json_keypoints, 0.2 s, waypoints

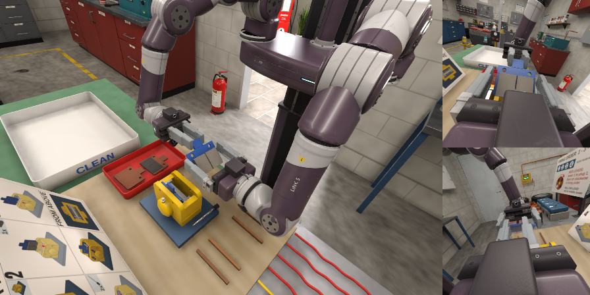R 465 -50 239, 3 100 8, 100 -3 -1, 26. L 467 -5 216, -4 -100 0, -100 4 1, 94. Base. Camera 751 284 602, -57 -49 -66, -69 72 7
{"right": {"points": [460.7, -169.7, 229.9, 441.8, -49.4, 239.2, 487.4, -50.9, 238.9]}, "left": {"points": [471.8, 114.9, 216.5, 410.4, -2.8, 216.9, 523.9, -7.2, 215.9]}, "base": [0.0, 0.0, 0.000]}

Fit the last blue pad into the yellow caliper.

{"right": {"points": [460.9, -169.7, 230.3, 454.7, -49.9, 240.2, 474.7, -50.5, 240.1]}, "left": {"points": [471.1, 115.9, 215.9, 409.6, -1.8, 216.3, 523.5, -6.2, 215.2]}, "base": [0.0, -0.2, 0.000]}
